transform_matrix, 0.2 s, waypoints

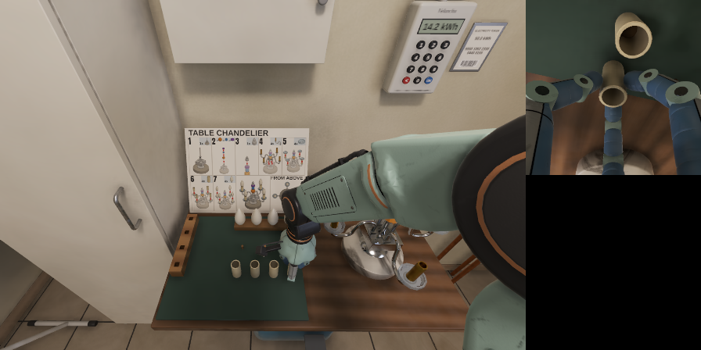R 351 127 56, 0 0 -100, 97 -26 0, 23, tips 0 -20 147, 17 10 147, -17 9 147. Base. Head 0 41. Camera 60 210 636, 75 0 -66, 0 -100 0
matrix: 0.259 0.966 -0.004 0.351 0.966 -0.259 0.002 0.127 0.001 -0.005 -1.000 0.056; gripper: 0.023; thumb: 0.000 -0.020 0.147; index: 0.017 0.010 0.147; middle: -0.017 0.009 0.147
base: 0.000 0.000 0.000
head: 0.000 0.716

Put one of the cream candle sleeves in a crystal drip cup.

gripper: 0.007; thumb: 0.000 -0.017 0.147; index: 0.016 0.010 0.147; middle: -0.016 0.008 0.147
